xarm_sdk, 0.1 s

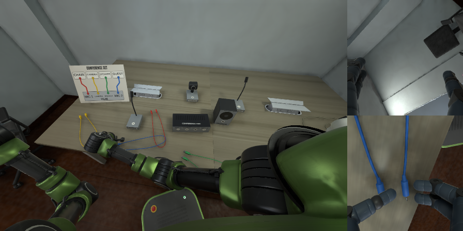R 489 243 764, -5 0 -100, -99 9 5, 26, tips 0 -22 129, 12 21 130, -12 21 130. L 570 629 1125, 82 57 4, -39 60 -70, 126, tips 0 75 145, 12 -74 147, -12 -74 147. Base. Camera 106 -19 1476, 60 -18 -78, -28 -96 0
right.set_servo_cartesian([489.5, 242.6, 764.3, 177.4, 0.0, -95.1])
right.set_gripper_position(174)
right.move_thumb(0.0, -22.0, 129.4)
right.move_index(11.5, 20.9, 130.2)
right.move_middle(-11.5, 21.0, 130.2)
left.set_servo_cartesian([570.3, 629.2, 1124.8, -87.0, 45.3, -52.7])
left.set_gripper_position(850)
left.move_thumb(0.0, 75.2, 145.4)
left.move_index(11.5, -74.1, 146.5)
left.move_middle(-11.5, -74.0, 146.5)
base.move(0.0, 0.0, 0.0)

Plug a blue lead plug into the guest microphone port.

right.set_servo_cartesian([489.0, 242.7, 751.1, 177.5, -0.2, -94.8])
right.set_gripper_position(173)
right.move_thumb(0.0, -21.9, 129.4)
right.move_index(11.5, 21.2, 130.4)
right.move_middle(-11.5, 21.2, 130.4)
left.set_servo_cartesian([570.3, 629.3, 1124.8, -87.0, 45.4, -52.7])
left.move_middle(-11.5, -74.1, 146.5)
